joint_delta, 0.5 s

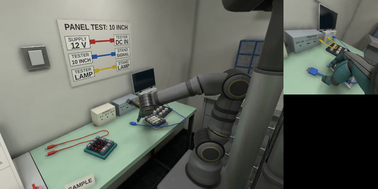R joints -29 -17 -2 132 -50 61 139, 401 34 56, 45 10 -89, 21 -98 -1, 19, tips 13 17 104, 13 61 106, 6 36 62. Torso joints 337. Base. Camera -71 523 481, 63 -67 -39, -73 -68 -2

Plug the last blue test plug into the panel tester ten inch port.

R520595485497430383536501t501499500i500500500m500500499
